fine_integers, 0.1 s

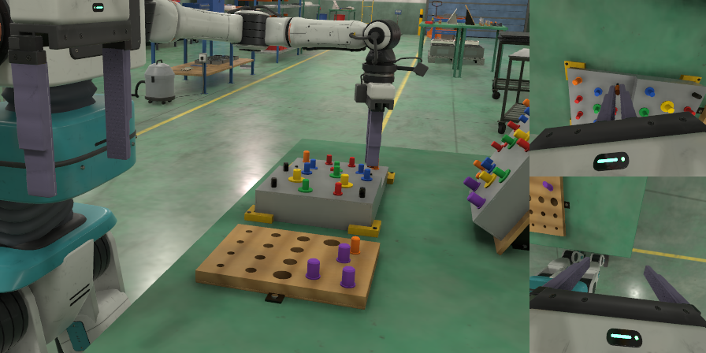R 289 -309 244, 0 0 -100, 0 -100 0, 128. L 506 444 81, 0 0 -100, 26 -97 0, 11. Base. Camera 618 -824 413, -25 92 -29, 96 27 3
28878,-30897,24437,-31414,9,-6,12800,50617,44385,8101,31103,4128,6,1101,0,0,0

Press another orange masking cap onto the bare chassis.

28881,-30874,24437,-31414,8,-5,12800,50617,44385,7701,31107,4133,6,990,-1,5,3
